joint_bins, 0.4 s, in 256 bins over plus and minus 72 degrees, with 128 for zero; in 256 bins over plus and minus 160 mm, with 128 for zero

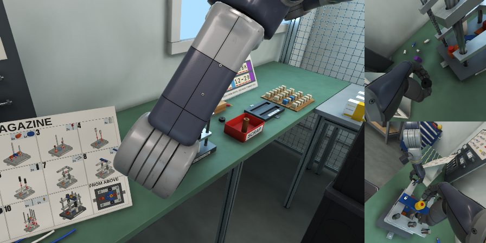R joints 30 70 -110 81 103 -40 -51, 436 -5 219, 0 0 -100, 0 100 0, 43, tips 15 18 124, 24 76 126, 6 76 125, -10 40 66, -21 39 60. L joints 85 36 -139 85 -17 -40 76, 382 192 48, 0 0 -100, -100 -3 0, 23, tips 15 -29 123, 24 -66 125, 6 -67 125, -9 -41 57, -21 -41 52. Torso joints 808. Base. Camera -126 557 608, 62 -58 -52, -66 -75 5

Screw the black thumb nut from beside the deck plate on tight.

149 135 129 135 134 123 124 114 128 128 128 128 128 128 128 128 128 128 128 128 128 128 128 124 134 134 158 142 101 117 20 128 128 128 128 128 128 128 128 128 127 127 128 128 128 128 128 128 128 128
